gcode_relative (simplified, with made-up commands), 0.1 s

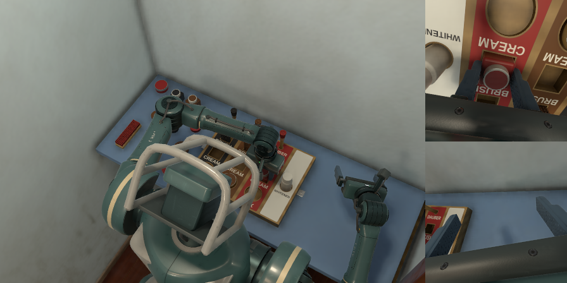R 502 -249 128, 74 40 -55, 35 -92 -19, 110. L 411 15 44, 0 1 -100, -1 100 1, 41. Base. Camera -233 -288 1369, 42 33 -84, 52 -85 -7

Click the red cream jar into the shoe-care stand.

T2 G91 G1 X0.0 Y0.0 Z0.0 A0.0 B0.0 C0.0 S53.7
